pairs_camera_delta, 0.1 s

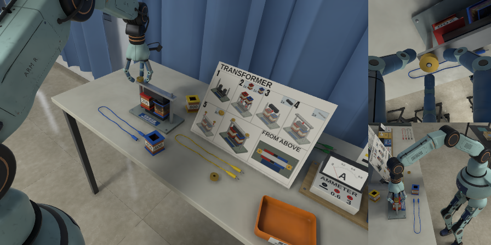R -185 -189 940, -5 77 64, -5 64 -77, 46, tips 0 -31 146, 27 15 146, -27 15 147. Base. Camera 1423, 5 -77 -63

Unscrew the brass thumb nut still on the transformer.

position x=+0 y=+0 z=+0 rotation rx=+0.0 ry=-0.4 rz=-0.3 grip=-3 thumb thumb_x=+0 thumb_y=+2 thumb_z=+0 index index_x=-3 index_y=-2 index_z=+0 middle middle_x=+3 middle_y=-2 middle_z=+0 | base forward=+0 left=+0 turn_left=+0.0
